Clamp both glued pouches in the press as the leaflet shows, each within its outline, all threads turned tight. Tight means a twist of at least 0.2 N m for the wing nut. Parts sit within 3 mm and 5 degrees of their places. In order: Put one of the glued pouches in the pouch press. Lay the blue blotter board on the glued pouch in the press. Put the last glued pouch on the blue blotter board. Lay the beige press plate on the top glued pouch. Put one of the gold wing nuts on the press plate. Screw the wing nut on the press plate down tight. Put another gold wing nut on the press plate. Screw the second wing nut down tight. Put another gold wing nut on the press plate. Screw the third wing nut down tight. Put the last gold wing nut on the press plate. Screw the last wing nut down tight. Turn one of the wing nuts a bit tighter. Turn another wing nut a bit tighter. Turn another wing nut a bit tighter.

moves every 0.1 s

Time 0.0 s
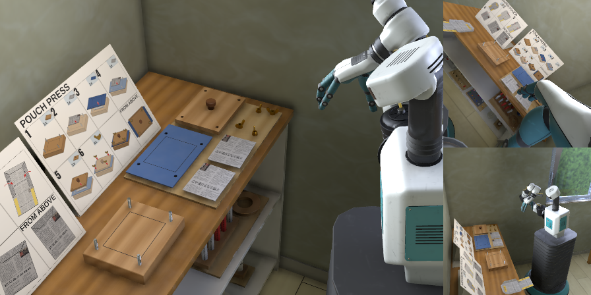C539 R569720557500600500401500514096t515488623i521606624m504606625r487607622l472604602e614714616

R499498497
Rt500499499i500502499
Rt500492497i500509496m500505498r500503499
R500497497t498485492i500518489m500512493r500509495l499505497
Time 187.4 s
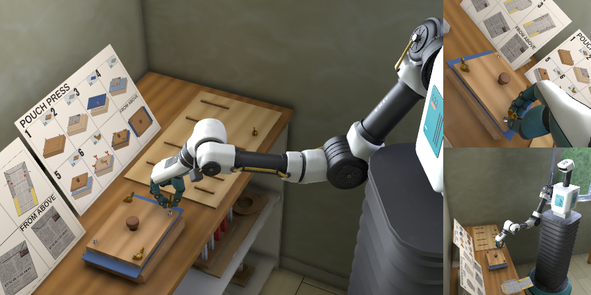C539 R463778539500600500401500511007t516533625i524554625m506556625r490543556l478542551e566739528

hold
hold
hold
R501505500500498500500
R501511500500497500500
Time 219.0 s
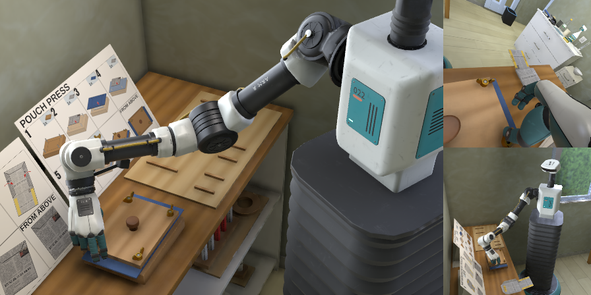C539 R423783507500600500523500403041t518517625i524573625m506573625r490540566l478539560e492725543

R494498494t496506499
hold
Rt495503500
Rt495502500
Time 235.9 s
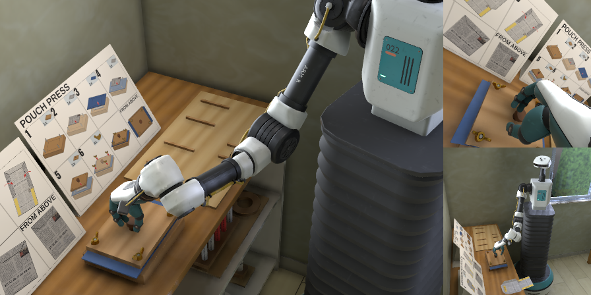C539 R441774517500600500419500559027t515526625i524567625m506567625r490540566l479539559e527737548

hold
hold
hold
hold
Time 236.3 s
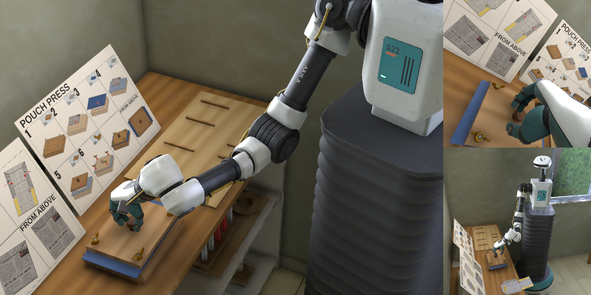C539 R441774517500600500419500559027t515526625i524567625m506567625r490540566l479539559e527737549

hold
hold
R501498500500499500500
R500497501500496501500
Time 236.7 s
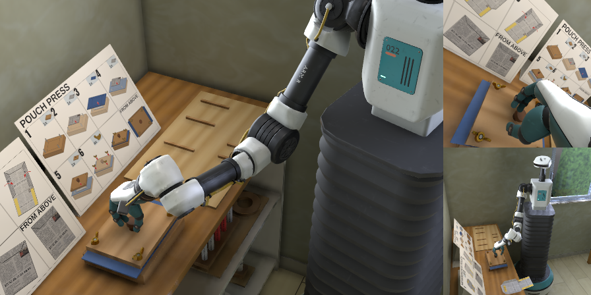C539 R441774517500600500419500559027t515526625i524567625m506567625r490540566l479539559e527737549

R499497502500491502500
R499496502499486502500
R498496502499483502500
R498495502500482503500
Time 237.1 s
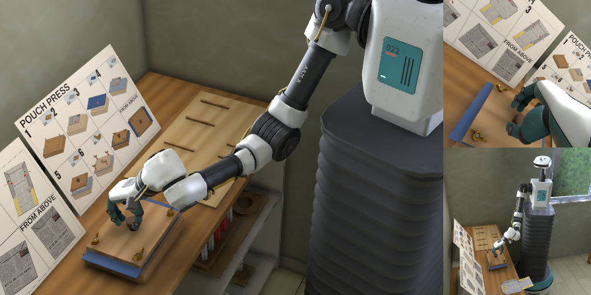C539 R440773518497600499410498543027t515526625i524567625m506567625r490540566l479539559e528739554

R499495502500482503500
R500494501501482504500
R501494501501481504500
R502495501501481503500
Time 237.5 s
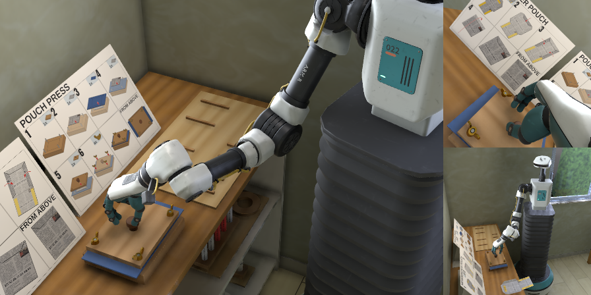C539 R439771518493600500402493518027t515526625i524567625m506567625r490540566l479539559e530742561

R502495502502481503500
R503496501502482503500
R503497501502482503500
R504498501502482503500
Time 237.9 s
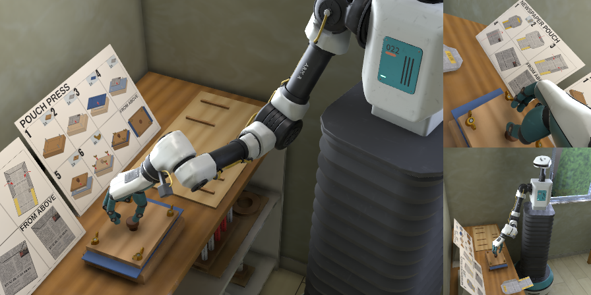C539 R439770519489599500401489491027t515526625i524567625m506567625r490540566l479539559e531743569

R505498501502481503500
R505499501502481503500
R505499501502481502500
R505500500503482502500
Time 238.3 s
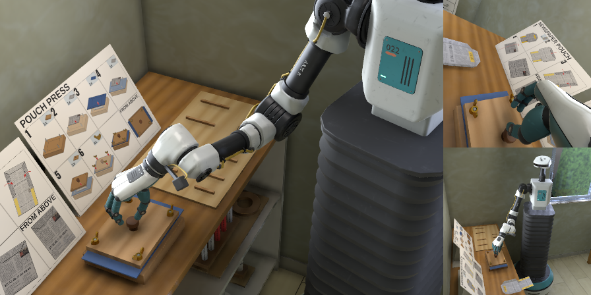C539 R441770519485599500408486464027t515526625i524567625m506567625r490540566l479539559e531743578

R505500500503482502500
R505501500502481501500
R505500500502481501500
R505500500502481501500
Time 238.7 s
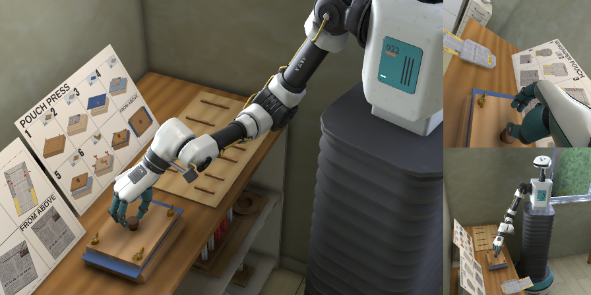C539 R442771519483598500422486439027t515526625i524567625m506567625r490540566l479539559e529741586

R504500500502481501500
R503500500502482501500
R502499500501481501500
R501497500501481500500
